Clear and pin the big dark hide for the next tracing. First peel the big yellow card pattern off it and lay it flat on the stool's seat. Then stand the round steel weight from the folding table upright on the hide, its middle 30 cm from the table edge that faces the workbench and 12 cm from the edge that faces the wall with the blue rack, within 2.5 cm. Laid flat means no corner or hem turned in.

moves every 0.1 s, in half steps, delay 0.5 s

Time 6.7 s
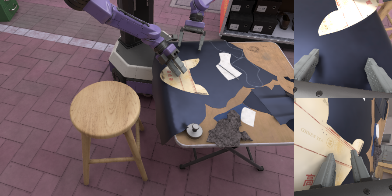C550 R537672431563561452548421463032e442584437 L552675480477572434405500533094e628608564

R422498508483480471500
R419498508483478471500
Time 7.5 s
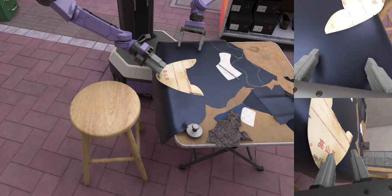C550 R514666433581537455532407481033e408591456 L552675480478572435405500533094e628608564

R502534504493492484500
R503518502496496491500
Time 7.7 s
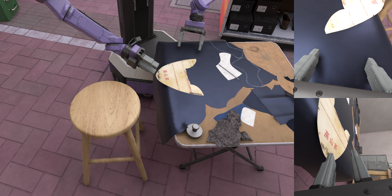C550 R508667433587528459525404487033e403592463 L552675480478572435405500533094e628608564

hold
hold
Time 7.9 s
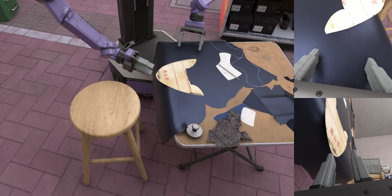C550 R505669434590521461519402492033e403592462 L552675480478572435405500533094e628608564

R500502500500500500500
hold
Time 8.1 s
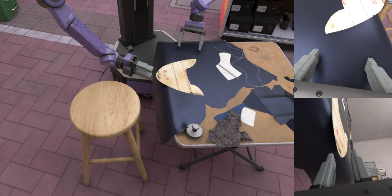C550 R504674434593512466511401496033e410594455 L552675480478572435405500533094e628608564

hold
R501500498
